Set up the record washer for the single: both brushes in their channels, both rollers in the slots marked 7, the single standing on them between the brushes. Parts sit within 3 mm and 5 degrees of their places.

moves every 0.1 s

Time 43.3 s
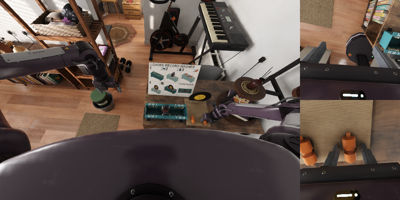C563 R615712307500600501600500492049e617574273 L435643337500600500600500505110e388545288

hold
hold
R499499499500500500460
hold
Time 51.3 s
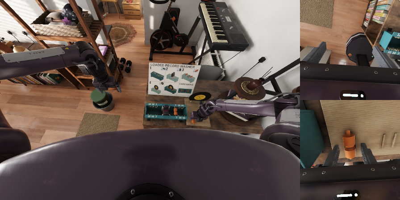C563 R590709309500600500600500492050e615575277 L435643337500600500600500505110e388545288

R499513499
R500506500
R500501499
hold
R500499499500500500460
R500499499500500500460
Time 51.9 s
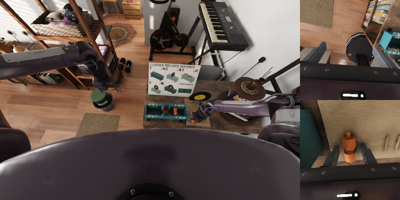C563 R590712309500600500600500492050e613577278 L435643337500600500600500505110e388545288

R499499500500500500460
hold
R500499499501500500465
hold
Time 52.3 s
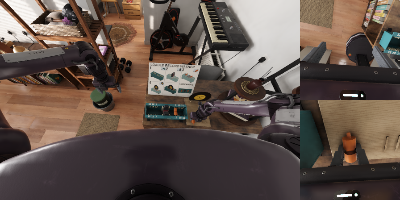C563 R590712309500600500600500492027e613577278 L435643337500600500600500505110e388545288

hold
hold
hold
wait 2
R499493500
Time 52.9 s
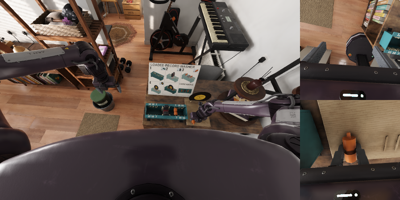C563 R590712309500600500600500492027e613577278 L435643337500600500600500505110e388545288

R499485500
R498472499
R496460499
R489451501
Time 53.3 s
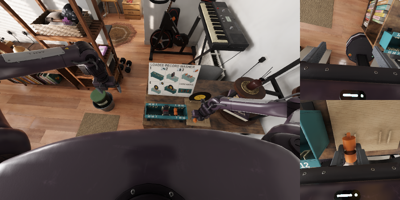C563 R589701310500600501600500492027e618570274 L435643337500600500600500505110e388545288

R479448502e509477495
R467454505499499500500
R456464508
R447476509
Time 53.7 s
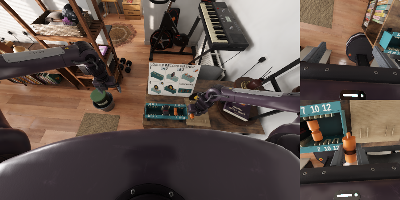C563 R573680313500600501600500492027e620563275 L435643337500600500600500505110e388545288

R443486510500499499500
R442494509
R441498509500499500500
R442499509e460513537
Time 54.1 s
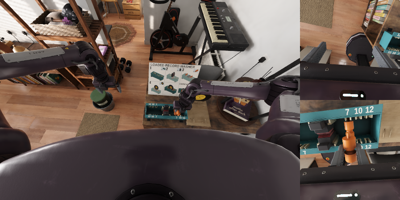C563 R551678317500600500600500494027e608569289 L435643337500600500600500505110e388545288

R442499509500499500500e456512535
R442500510e453513531
R443502509501499500500e452514526
R448503508e454512520
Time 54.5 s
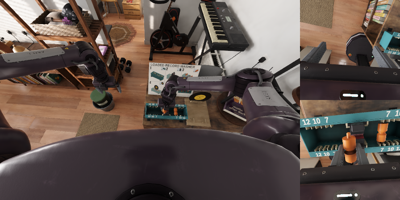C563 R523678322501600501600499495027e589574303 L435643337500600500600500505110e388545287

R457504506
R471506504500500501500
R485507502
R495504500
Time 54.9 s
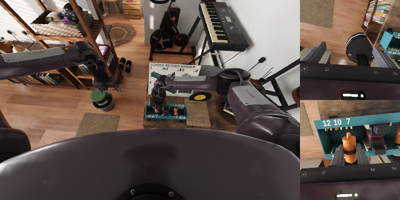C563 R512681324500600500600500495027e577578307 L435643337500600500600500505110e388545287

hold
hold
hold
hold
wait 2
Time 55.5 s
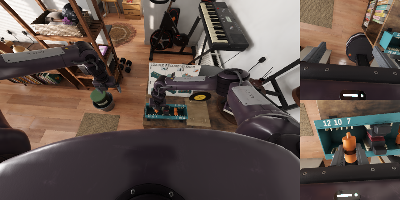C563 R512682324500600501600500495027e576578307 L435643337500600500600500505110e388545287

R502500500
hold
hold
hold
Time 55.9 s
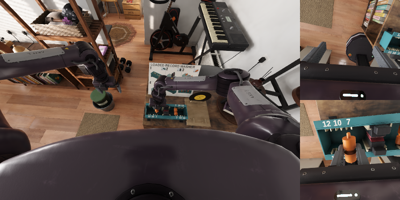C563 R512682324500600501600500495027e576578307 L435643337500600500600500505110e388545287

R501506499
R501513499
R501519499
R501522500
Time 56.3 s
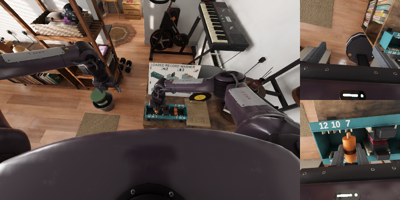C563 R512688324500600500600500495027e574581306 L435643337500600500600500505110e388545287

R501518499
R501511499
R500507499
R500506499
